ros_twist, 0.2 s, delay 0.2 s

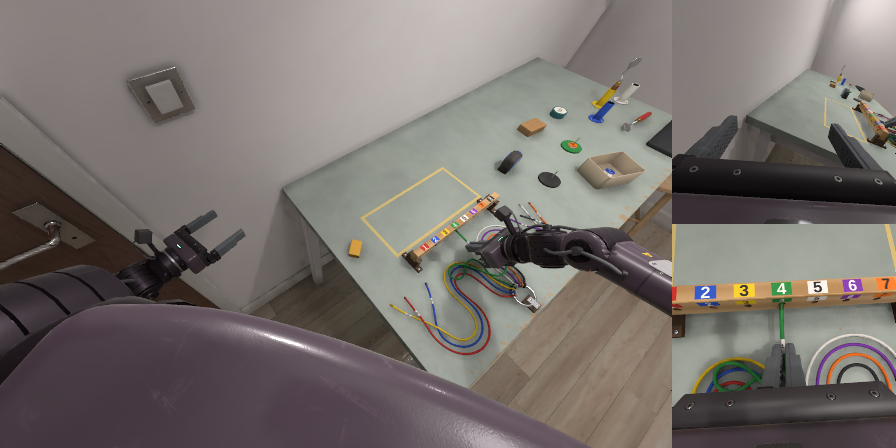R 565 -214 845, 36 38 -85, 82 -57 10, 3. L 354 395 946, 94 -33 -11, -31 -93 20, 110. Base. Camera 119 23 1484, 51 18 -84, 34 -94 0

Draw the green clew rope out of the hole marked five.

right_twist: {linear: {x: 0.011, y: 0.016, z: -0.018}, angular: {x: 0.00, y: 0.00, z: 0.00}}
right_gripper: {position: 0.000}
left_twist: {linear: {x: 0.000, y: 0.000, z: 0.000}, angular: {x: 0.00, y: 0.00, z: 0.00}}
left_gripper: {position: 0.110}
cmd_vel: {linear: {x: 0.000, y: 0.000}, angular: {z: 0.00}}
